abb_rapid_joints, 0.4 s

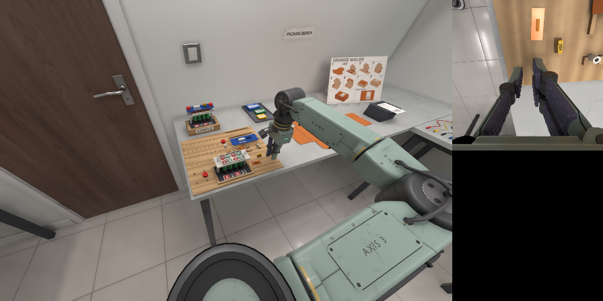R joints 70 100 -84 101 -79 93 -78, 705 -160 55, 0 0 -100, 94 34 0, 14. Torso joints 590. Base. Head 4 44. Camera 238 6 518, 72 5 -70, 7 -100 0
MoveAbsJ [69.8,100.4,-84.4,100.6,-78.7,93.5,-78.1], vmax, fine, tool0;
g_MoveTo 14.1;
Set_torso [590.2];
Set_base [0.0,0.0,0.0];
Set_head [4.3,44.1];

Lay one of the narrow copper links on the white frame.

MoveAbsJ [66.6,100.7,-84.5,104.9,-78.2,92.4,-70.7], vmax, fine, tool0;
Set_base [0.0,0.1,0.0];
Set_head [4.1,44.1];
